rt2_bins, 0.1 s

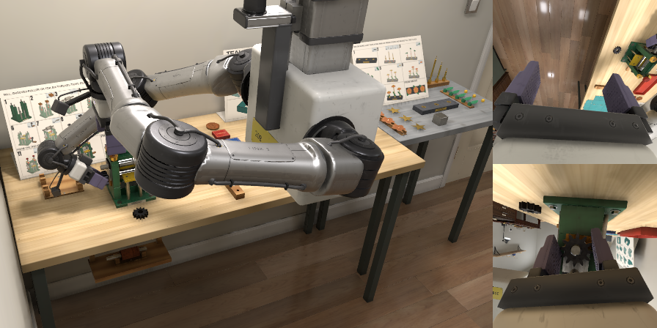R 415 -491 76, -77 14 -62, 3 -97 -25, 46. L 440 -87 463, 0 0 -100, 0 -100 0, 94. Base. Camera 613 913 1043, -38 -75 -54, -91 41 7

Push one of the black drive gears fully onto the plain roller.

0 126 128 128 128 128 128 159 128 128 128 128 128 128 0 128 128 128
